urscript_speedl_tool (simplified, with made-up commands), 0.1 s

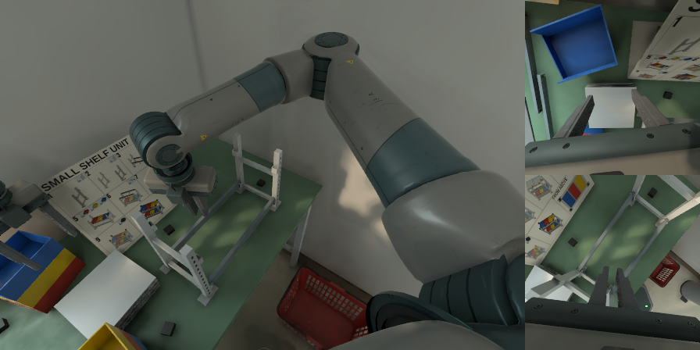R -158 464 340, 1 98 20, 100 0 -8, 16. L -503 507 260, 6 100 -2, 36 0 93, 80. Base. Head -26 45. Camera 700, 0 71 71, 100 0 0

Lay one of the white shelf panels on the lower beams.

right: speedl(in_tool([-0.052, -0.123, -0.120, 0.15, -0.09, -0.67]), a=5)
right: rq_move(230)
left: speedl(in_tool([0.016, -0.004, 0.196, 0.00, -0.04, 0.09]), a=5)
left: rq_move(95)
set_base([0.000, 0.000, 0.00])
set_head([0.00, 0.00])
